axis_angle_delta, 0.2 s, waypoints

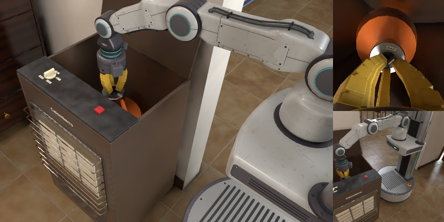R 637 82 651, 0 0 -100, -84 -54 0, 12. Camera 32 627 1376, 40 -58 -71, -77 -63 8

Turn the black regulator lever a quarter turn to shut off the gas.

position: 0.0 -0.1 -0.1; rotation: 0.00 0.00 1.00 20.2; gripper: 0.3
